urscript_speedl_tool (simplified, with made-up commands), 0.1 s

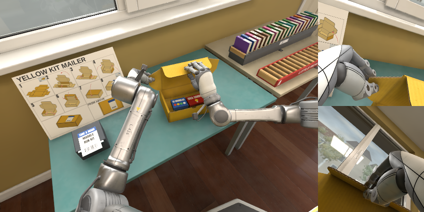R 95 436 585, -42 10 90, -5 -99 9, 0, tips 17 41 134, 24 57 135, 7 58 135, -12 57 132. L -68 475 588, 61 62 50, 63 -1 -77, 0, tips 17 -42 134, 25 -56 134, 6 -61 136, -12 -61 131. Base. Camera 649, -5 75 66, 100 7 0

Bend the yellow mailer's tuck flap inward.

right: speedl(in_tool([0.002, 0.021, -0.012, 0.12, -0.01, -0.01]), a=5)
right: rq_move(255)
right: set_thumb([0.001, 0.009, -0.004])
right: set_index([0.000, 0.013, 0.008])
right: set_middle([0.000, 0.000, 0.000])
right: set_ring([0.000, 0.000, 0.000])
left: speedl(in_tool([0.000, 0.000, 0.000, 0.00, 0.00, 0.00]), a=5)
left: rq_move(255)
left: set_thumb([0.000, 0.000, 0.000])
left: set_index([0.000, 0.000, 0.000])
left: set_middle([0.000, 0.000, 0.000])
left: set_ring([0.000, 0.000, 0.000])
set_base([0.000, 0.000, 0.00])
